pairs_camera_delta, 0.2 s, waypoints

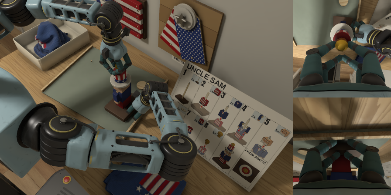R -47 52 1090, -36 34 87, -56 66 -49, 23, tips 18 -20 130, 19 20 130, -19 13 128, -19 -13 128. L -108 -100 927, 0 61 80, 85 42 -32, 23, tips 19 18 130, 19 -21 131, -19 -5 126, -19 5 126. Base. Camera 935, -1 -61 -80

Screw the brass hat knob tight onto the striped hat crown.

R: position x=+2 y=+5 z=+4 rotation rx=-0.6 ry=+0.2 rz=-0.1 grip=+4 thumb thumb_x=+0 thumb_y=-2 thumb_z=+0 index index_x=+0 index_y=+1 index_z=+1 middle middle_x=+0 middle_y=+9 middle_z=+3 ring ring_x=+0 ring_y=-8 ring_z=+3 | L: position x=-3 y=-3 z=+2 rotation rx=+0.0 ry=+7.9 rz=+9.7 grip=-15 thumb thumb_x=+0 thumb_y=-27 thumb_z=-13 index index_x=+0 index_y=+43 index_z=-26 middle middle_x=+0 middle_y=+24 middle_z=-16 ring ring_x=+0 ring_y=-24 ring_z=-16
